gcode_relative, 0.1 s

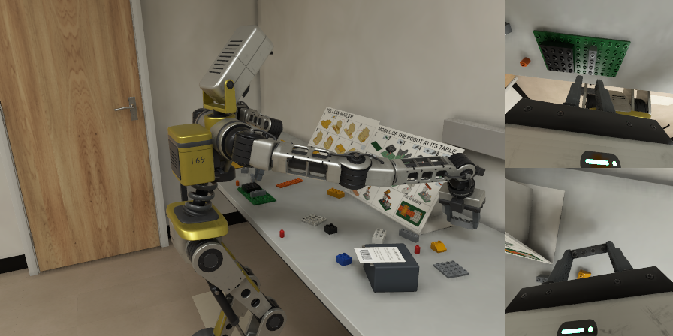R 617 -490 82, 37 16 -91, 40 -92 0, 62. L 232 150 90, -32 4 -94, -14 -99 0, 24. Base. Camera -376 -1285 644, 36 88 -32, 92 -39 -4

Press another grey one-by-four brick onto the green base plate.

T1 G91 G1 X0.0 Y0.0 Z0.0 A0.0 B0.0 C0.0 S52.3
